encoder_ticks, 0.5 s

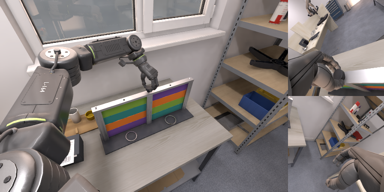R joints 105 76 -85 112 82 -75 32, 503 -333 392, 0 0 -100, 100 10 -1, 40, tips 13 12 105, 20 66 105, 5 65 105, -8 34 55, -18 33 50. L joints 97 53 -104 63 135 -79 -85, 560 322 265, 0 -1 -100, -2 100 -1, 23, tips 12 -21 105, 20 -56 106, 6 -57 105, -8 -35 49, -18 -34 44. Torso joints 742. Base. Head 34 41. Camera 123 47 669, 62 43 -66, 57 -82 0
3244,2912,1080,3321,2977,1192,2408,40,13,12,105,20,66,105,5,65,105,-8,34,55,-18,33,50,3146,2653,868,2768,3581,1152,1079,23,12,-21,105,20,-56,106,6,-57,105,-8,-35,49,-18,-34,44,742,0,0,2048,2440,2519

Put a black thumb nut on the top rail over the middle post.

3245,2912,1081,3320,2978,1190,2408,41,13,13,105,20,66,105,5,65,105,-8,34,55,-18,33,49,3236,2764,773,2984,3478,1423,1476,27,12,-18,105,20,-59,106,6,-60,105,-8,-35,48,-17,-34,44,740,0,0,2048,2439,2519
